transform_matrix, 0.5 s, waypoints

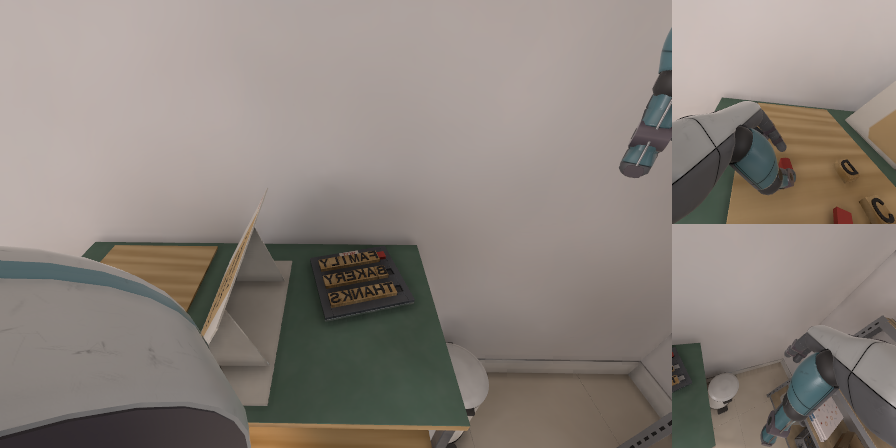R 597 76 1374, 0 0 -100, 100 0 0, 119, tips 21 -14 152, 30 130 154, 6 130 155. L 3 877 868, 56 -42 -71, -61 -79 -2, 20, tips 21 -30 153, 23 -86 155, 9 -54 93. Base. Camera 154 65 1493, 53 60 -60, 75 -66 0
right matrix: 0.000 1.000 0.002 0.597 1.000 0.000 -0.003 0.076 -0.003 0.002 -1.000 1.374; gripper: 0.119; thumb: 0.021 -0.014 0.152; index: 0.030 0.130 0.154; middle: 0.006 0.130 0.155
left matrix: 0.555 -0.612 0.563 0.003 -0.447 -0.790 -0.419 0.877 0.702 -0.019 -0.712 0.868; gripper: 0.020; thumb: 0.021 -0.030 0.153; index: 0.023 -0.086 0.155; middle: 0.009 -0.054 0.093
base: 0.000 0.000 0.000

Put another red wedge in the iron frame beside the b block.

right matrix: 0.000 1.000 0.001 0.597 1.000 0.000 -0.003 0.076 -0.003 0.001 -1.000 1.374
left matrix: 0.556 -0.611 0.563 0.003 -0.448 -0.791 -0.417 0.877 0.700 -0.020 -0.713 0.851; gripper: 0.009; thumb: 0.021 -0.037 0.153; index: 0.023 -0.078 0.155
